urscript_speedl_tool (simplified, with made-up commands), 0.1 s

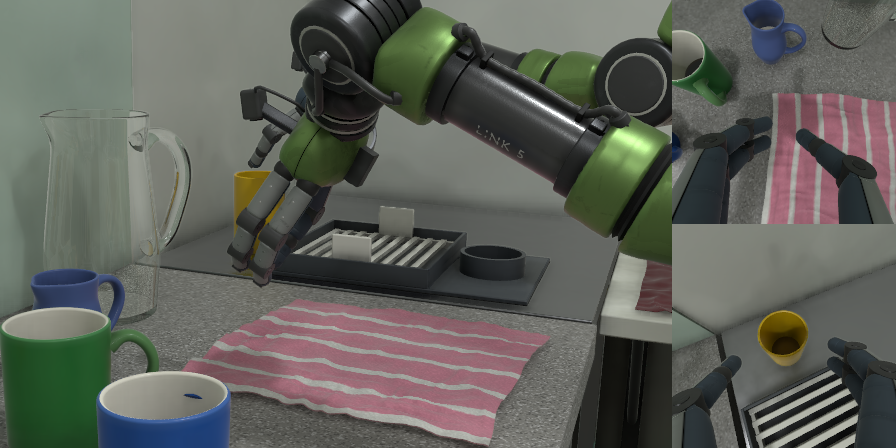R -67 175 1295, -50 76 41, 63 0 77, 94, tips 0 -56 145, 12 55 147, -12 55 147. L -56 196 778, -44 88 16, 38 2 93, 26, tips 0 22 146, 12 -21 146, -12 -21 146. Base. Camera 323, 1 21 98, 100 -3 0

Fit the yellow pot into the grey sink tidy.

right: speedl(in_tool([-0.005, -0.003, 0.075, 0.00, 0.00, 0.00]), a=5)
right: rq_move(63)
right: set_thumb([0.000, 0.000, 0.000])
right: set_index([0.000, 0.000, 0.000])
right: set_middle([0.000, 0.000, 0.000])
left: speedl(in_tool([0.000, 0.000, 0.000, 0.00, 0.00, 0.00]), a=5)
left: rq_move(202)
left: set_thumb([0.000, 0.000, 0.000])
left: set_index([0.000, 0.000, 0.000])
left: set_middle([0.000, 0.000, 0.000])
set_base([0.000, 0.000, 0.00])
